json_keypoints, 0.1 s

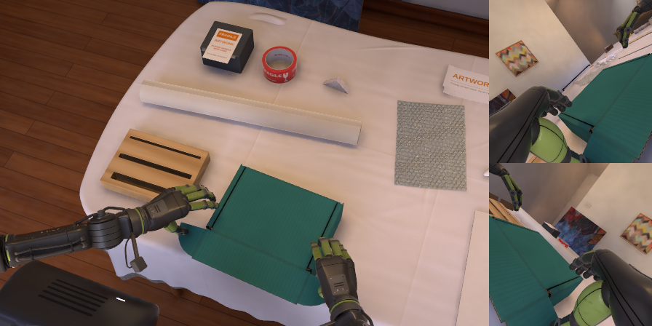R 445 -200 109, 46 29 -84, 72 42 55, 85, tips 15 -3 124, 21 97 125, 4 97 126, -13 97 122, -27 96 107. L 470 97 109, 41 -37 -83, -65 52 -55, 84, tips 15 3 125, 21 -97 126, 4 -97 126, -13 -97 122, -27 -98 106. Base. Camera -55 -309 1353, 47 24 -85, 36 -93 -7
{"right": {"points": [390.0, -235.6, 209.5, 407.4, -222.5, 80.4, 483.4, -178.5, 137.8], "thumb": [15.4, -2.9, 124.3], "index": [21.0, 96.9, 124.9], "middle": [3.9, 96.9, 125.6], "ring": [-12.8, 97.5, 121.8], "little": [-27.1, 95.7, 106.7]}, "left": {"points": [420.1, 141.6, 208.7, 435.8, 124.7, 79.9, 503.4, 70.0, 137.5], "thumb": [14.6, 2.6, 124.8], "index": [21.3, -96.7, 125.7], "middle": [4.2, -96.8, 125.6], "ring": [-12.7, -97.1, 121.7], "little": [-27.5, -97.6, 105.7]}, "base": [0.0, 0.0, 0.000]}

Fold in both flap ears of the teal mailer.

{"right": {"points": [390.0, -230.4, 188.7, 410.6, -218.0, 60.0, 485.3, -173.6, 119.1], "thumb": [15.5, -2.6, 124.6], "index": [20.3, 96.9, 125.3], "middle": [4.0, 96.3, 126.0], "ring": [-12.8, 97.6, 121.8], "little": [-27.6, 97.9, 105.5]}, "left": {"points": [419.1, 136.3, 187.9, 438.0, 119.6, 59.4, 504.3, 64.6, 119.0], "thumb": [15.1, 3.6, 124.6], "index": [21.4, -96.9, 125.6], "middle": [4.3, -96.9, 125.6], "ring": [-12.6, -97.1, 121.5], "little": [-27.3, -97.9, 106.3]}, "base": [0.2, 0.1, 0.000]}
